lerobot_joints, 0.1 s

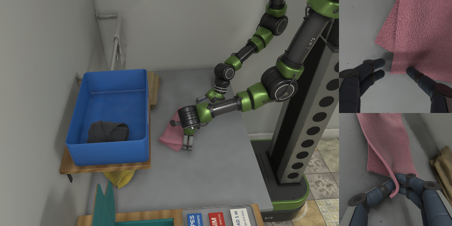R joints -35 -14 85 18 -47 39, 428 -3 25, 78 16 -60, 60 -46 65, 0, tips 0 -6 141, 12 7 144, -12 6 144. L joints 6 8 70 37 -92 65, 485 201 25, 4 1 -100, -24 -97 -2, 39, tips 0 29 145, 12 -27 147, -12 -27 146. Torso joints 722. Base. Camera 574 1041 1001, -1 -73 -68, -100 4 -3
{"right_j1.pos": -34.9, "right_j2.pos": -13.7, "right_j3.pos": 85.1, "right_j4.pos": 17.6, "right_j5.pos": -47.4, "right_j6.pos": 38.7, "right_grip.pos": 0, "right_thumb_x.pos": 0.0, "right_thumb_y.pos": -6.2, "right_thumb_z.pos": 141.4, "right_index_x.pos": 11.5, "right_index_y.pos": 6.7, "right_index_z.pos": 143.6, "right_middle_x.pos": -11.5, "right_middle_y.pos": 6.0, "right_middle_z.pos": 144.0, "left_j1.pos": 6.5, "left_j2.pos": 7.7, "left_j3.pos": 70.5, "left_j4.pos": 36.9, "left_j5.pos": -91.9, "left_j6.pos": 65.5, "left_grip.pos": 31, "left_thumb_x.pos": 0.0, "left_thumb_y.pos": 28.5, "left_thumb_z.pos": 145.3, "left_index_x.pos": 11.5, "left_index_y.pos": -27.2, "left_index_z.pos": 147.1, "left_middle_x.pos": -11.5, "left_middle_y.pos": -27.0, "left_middle_z.pos": 146.4, "t1.pos": 721.8, "forward.pos": 0.0, "left.pos": 0.0, "turn_left.pos": 0.0}

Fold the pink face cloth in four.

{"right_j1.pos": -34.8, "right_j2.pos": -13.7, "right_j3.pos": 85.1, "right_j4.pos": 17.6, "right_j5.pos": -47.4, "right_j6.pos": 38.7, "right_grip.pos": 0, "right_thumb_x.pos": 0.0, "right_thumb_y.pos": 8.5, "right_thumb_z.pos": 133.4, "right_index_x.pos": 11.5, "right_index_y.pos": -3.4, "right_index_z.pos": 139.1, "right_middle_x.pos": -11.5, "right_middle_y.pos": -5.8, "right_middle_z.pos": 138.0, "left_j1.pos": 6.5, "left_j2.pos": 8.0, "left_j3.pos": 69.6, "left_j4.pos": 36.9, "left_j5.pos": -91.4, "left_j6.pos": 65.0, "left_grip.pos": 30, "left_thumb_x.pos": 0.0, "left_thumb_y.pos": 28.6, "left_thumb_z.pos": 145.2, "left_index_x.pos": 11.5, "left_index_y.pos": -27.9, "left_index_z.pos": 147.3, "left_middle_x.pos": -11.5, "left_middle_y.pos": -27.6, "left_middle_z.pos": 146.7, "t1.pos": 721.8, "forward.pos": 0.0, "left.pos": 0.0, "turn_left.pos": 0.0}
